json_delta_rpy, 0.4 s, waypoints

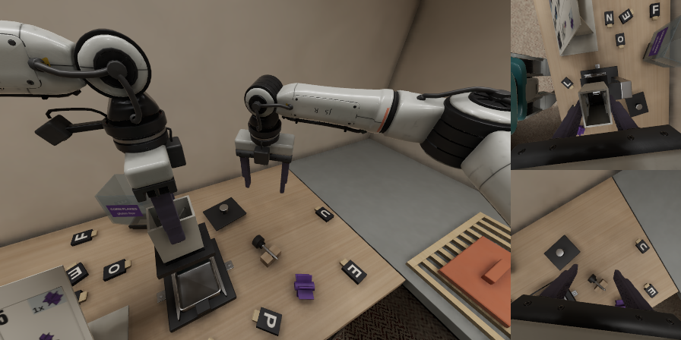R 564 -122 198, 16 -7 -99, -41 -91 0, 87. L 415 87 268, 0 0 -100, 96 27 0, 58. Base. Camera 156 -17 561, 79 -15 -59, -19 -98 0

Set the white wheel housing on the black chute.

{"right": {"position": {"x": 0.1, "y": 0.1, "z": 0.1}}, "left": {"position": {"x": 0.6, "y": -0.3, "z": -8.6}, "rotation": {"roll": 0.1, "pitch": 0.0, "yaw": -0.1}, "grip": 0.37}, "base": {"forward": -0.1, "left": 0.0, "turn_left": 0.0}}
